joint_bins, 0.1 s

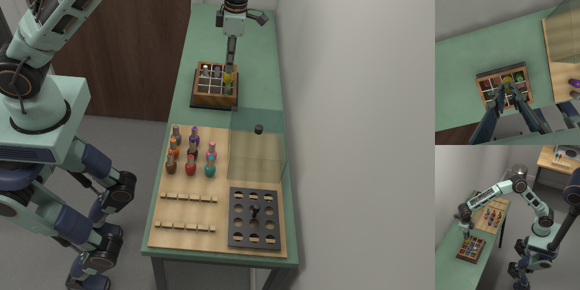R joints -6 38 34 82 -23 66 44, 523 267 133, 1 0 -100, -1 -100 0, 16. Torso joints 334. Camera 482 -634 779, 2 65 -76, 100 5 7

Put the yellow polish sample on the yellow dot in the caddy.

128 130 127 130 127 125 129 0 128
